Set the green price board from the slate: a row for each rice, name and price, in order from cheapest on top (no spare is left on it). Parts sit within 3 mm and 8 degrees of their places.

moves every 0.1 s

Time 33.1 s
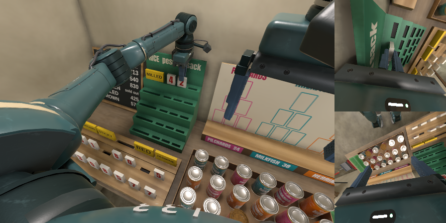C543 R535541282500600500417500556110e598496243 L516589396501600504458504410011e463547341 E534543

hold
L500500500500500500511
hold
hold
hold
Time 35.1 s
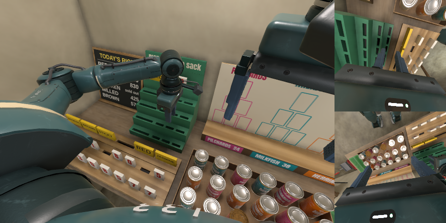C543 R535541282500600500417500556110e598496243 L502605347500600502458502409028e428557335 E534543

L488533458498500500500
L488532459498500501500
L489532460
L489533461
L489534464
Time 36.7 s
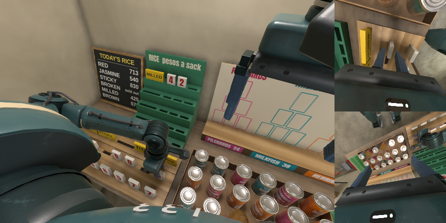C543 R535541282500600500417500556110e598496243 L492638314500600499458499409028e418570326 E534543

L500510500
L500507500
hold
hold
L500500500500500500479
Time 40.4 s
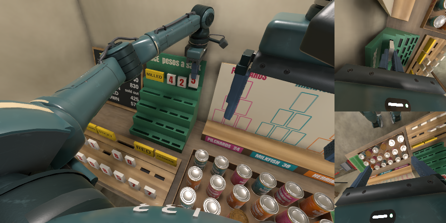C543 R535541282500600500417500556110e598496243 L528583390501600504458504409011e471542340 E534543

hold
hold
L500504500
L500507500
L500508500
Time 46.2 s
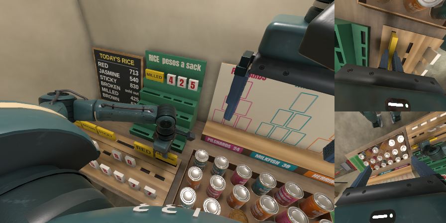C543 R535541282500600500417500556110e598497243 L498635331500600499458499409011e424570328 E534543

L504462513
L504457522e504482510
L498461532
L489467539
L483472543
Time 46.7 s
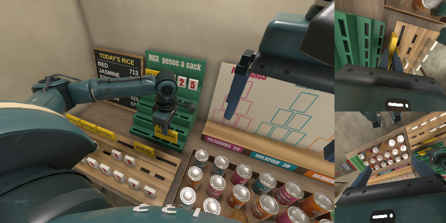C543 R535541282500600500417500556110e598496243 L497614345499600499458499409011e423561332 E534543

L480476544
L479478544
L479478544501500500500
L479478545
L479478545
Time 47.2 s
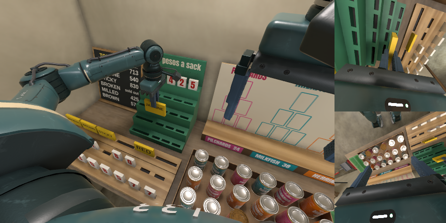C543 R535541282500600500417500556110e598496243 L486601370500600499458499409011e421554333 E534543

L480479545
L482482545
L490492546e524493511
L499503545e532495512
L505508534e529497509
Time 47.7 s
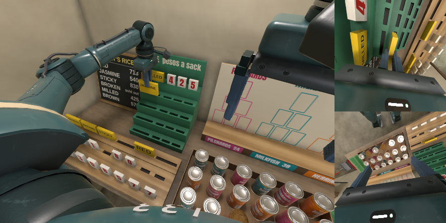C543 R535541282500600500417500556110e598496243 L479595395500600499458499409011e432551338 E534543

L506509520
L504505509
hold
hold
hold
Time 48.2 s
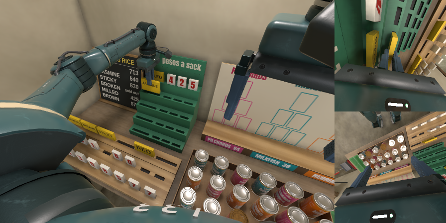C543 R535541282500600500417500556110e598496243 L480597401499600500458500409011e438550339 E534543

L500504499
L500507499500499499500
L500508499
L500509500500500500500
L500510500
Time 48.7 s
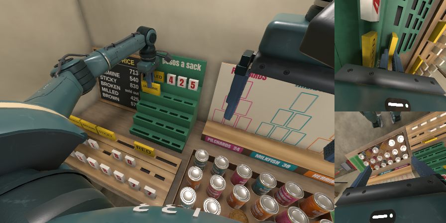C543 R535541282500600500417500556110e598496243 L480602400500600500458500409011e437552339 E534543

L500510500
L500506500
hold
hold
L500500500500500500511
hold
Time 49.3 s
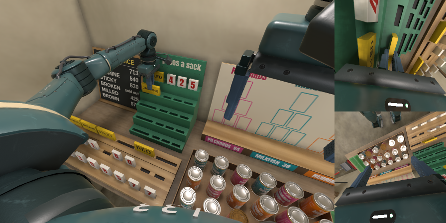C543 R535541282500600500417500556110e598496243 L480604400500600500458500409011e437553339 E534543

L500500500
hold
L500496500
L500489500
L499479495500500500506
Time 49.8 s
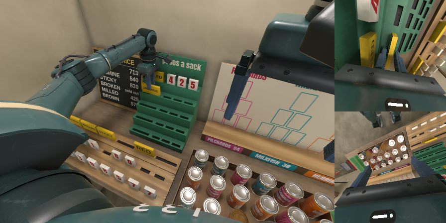C543 R535541282500600500417500556110e598496243 L480602400500600500458500409022e437552339 E534543

L496469486
L492473474
L488490460
L486507452e455500481
L486518451
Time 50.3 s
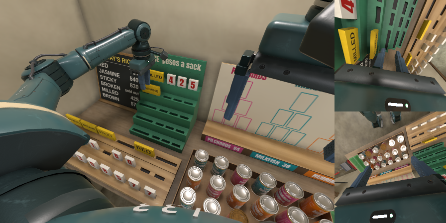C543 R535541282500600500417500556110e598497243 L475593384500600501458500409028e421550333 E534543

L486524451
L487526452
L487526452
L487525452
L487525453
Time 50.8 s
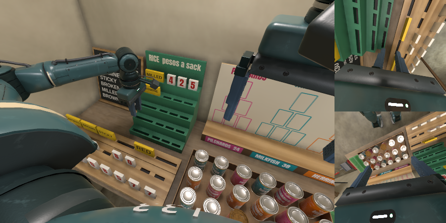C543 R535541282500600500417500556110e598497243 L469605360500600500458500409028e402547321 E534543

L487525453
L487525454
L486525453
L487525454
L487526454
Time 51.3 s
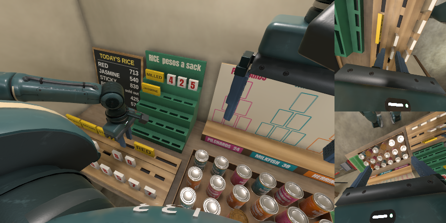C543 R535541282500600500417500556110e598497243 L460621331500600500458500409028e393539311 E534543

L487526458
L488528461
L491526470
L494520483
L497512492
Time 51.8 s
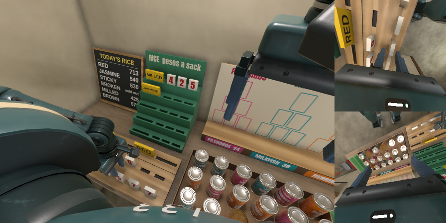C543 R535541282500600500417500556110e598497243 L455634313500600499458499409028e391538309 E534543

L499505497
hold
hold
L500507501
L500513501
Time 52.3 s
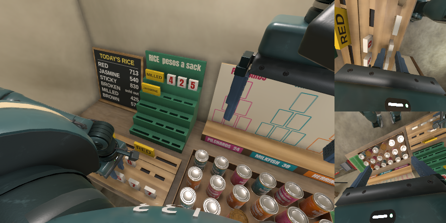C543 R535541282500600500417500556110e598497243 L454637312500600499458499409028e392540310 E534543

L500515500
L500514500
L500509500
hold
hold
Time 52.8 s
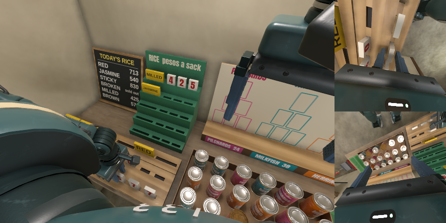C543 R535541282500600500417500556110e598497243 L454642312500600499458499409028e393543311 E534543

L500500500500500500478
hold
hold
hold
hold
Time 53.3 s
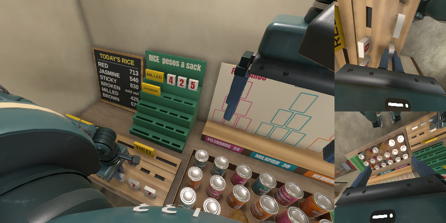C543 R535541282500600500417500556110e598497243 L454642312500600499458499409011e393543311 E534543

hold
L500499500
L500494500
L500487500
L500479501
L501473503
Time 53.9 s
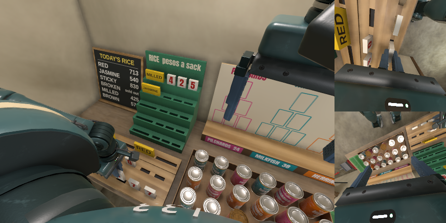C543 R535541282500600500417500556110e598497243 L454635312500600499458499409011e392540310 E534543

L503464509
L507459516
L512461525
L517467533
L522474538
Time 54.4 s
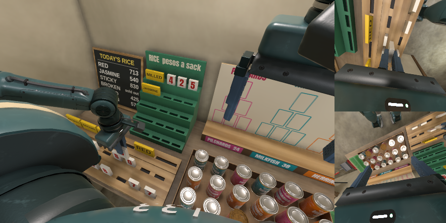C543 R535541282500600500417500556110e598497243 L461615326500600499458499409011e391535308 E534543

L524479540
L525481541
L525482541e524523525
L525483542e529519526
L525483541
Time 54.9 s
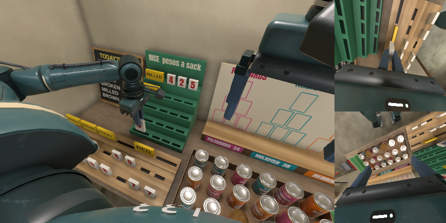C543 R535541282500600500417500556110e598497243 L475605349500600499458499409011e403548321 E534543

L525483541
L525483541
L525483541
L525483541
L525486542
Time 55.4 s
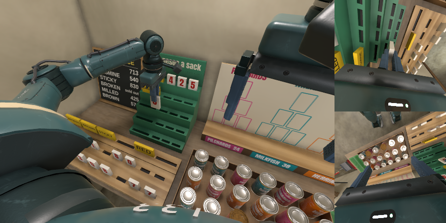C543 R535541282500600500417500556110e598496243 L489596371500600499458499409011e423554334 E534543

L524490543
L523499542e540495513
L520507538
L513510528
L507509517
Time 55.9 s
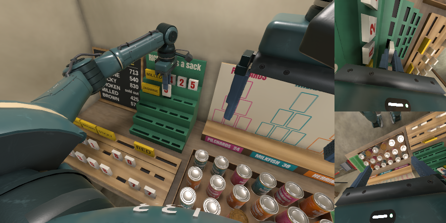C543 R535541282500600500417500556110e598496243 L499597390499600499458499409011e444552340 E534543

L503505508
hold
hold
L499501500
hold
hold
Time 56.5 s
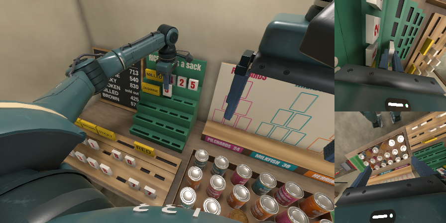C543 R535541282500600500417500556110e598496243 L500598392500600500458500409011e446552340 E534543

L500503500
L500506499
L500508499
L500509500
L500510501
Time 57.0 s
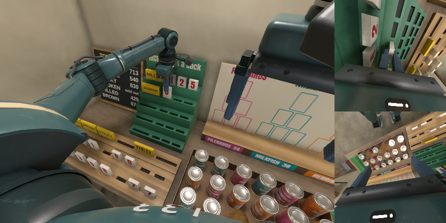C543 R535541282500600500417500556110e598496243 L500601391500600500458500409011e445554340 E534543

L500511500
L500507500
hold
hold
L501500500500500500511
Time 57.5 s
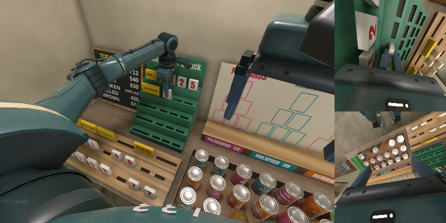C543 R535541282500600500417500556110e598496243 L499604392500600500458500409011e446555340 E534543

hold
hold
hold
L500498500
L500492500
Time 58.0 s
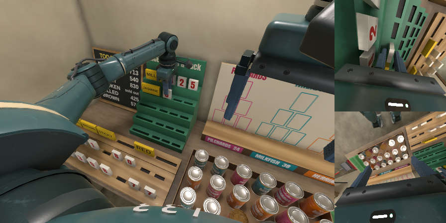C543 R535541282500600500417500556110e598496243 L500603391500600500458500409022e446555340 E534543

L498484499500500500506
L491474496
L482470491
L468480484
L457496479500500500500e450497487
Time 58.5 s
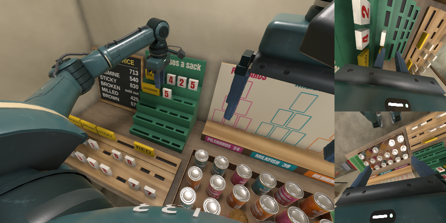C543 R535541282500600500417500556110e598496243 L489592386500600500458500409028e436552339 E534543

L453509478
L453516478
L454519478
L455519479
L454519478
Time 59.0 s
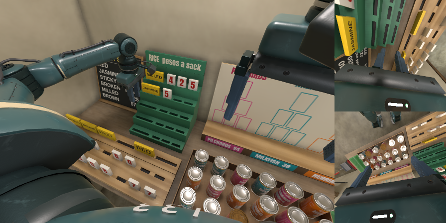C543 R535541282500600500417500556110e598497243 L463601374500600500458500409028e409550326 E534543

L455519479
L454519479
L454519478
L455519478
L455519479
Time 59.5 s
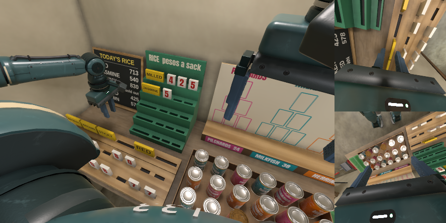C543 R535541282500600500417500556110e598497243 L438611362500600500458500409028e391536309 E534543

L455519479
L454519479e488478475
L454519479
L455519479
L454519478
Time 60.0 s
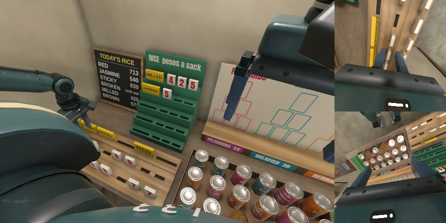C543 R535541282500600500417500556110e598497243 L412622350500600500458500409028e385524296 E534543

L456520479
L460523480
L467525480
L479522485
L490516492
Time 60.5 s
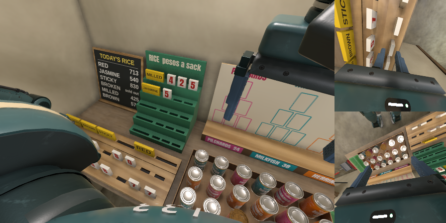C543 R535541282500600500417500556110e598497243 L395634340500600500458500409028e385521293 E534543

L497509496
hold
hold
hold
L500506500
L499513500
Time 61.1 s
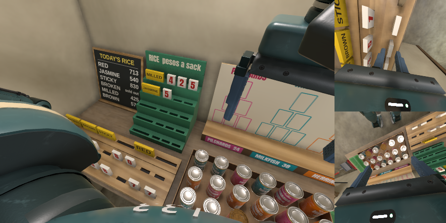C543 R535541282500600500417500556110e598497243 L394637339500600500458500409028e385522294 E534543

L499516501
L500515501
L500509501
hold
hold
L501500500500500500479
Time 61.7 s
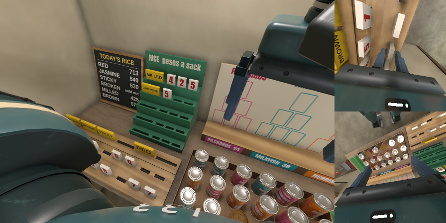C543 R535541282500600500417500556110e598497243 L394642340500600500458500409028e385526297 E534543

hold
L500500500
hold
hold
hold
L500499500
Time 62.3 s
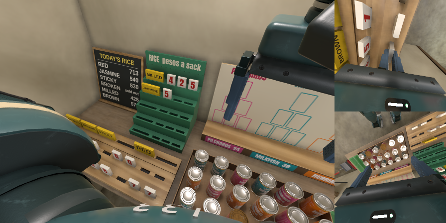C543 R535541282500600500417500556110e598497243 L394642340500600500458500409011e386526297 E534543

L500494500
L500487500
L501479500
L502471502
L504462507
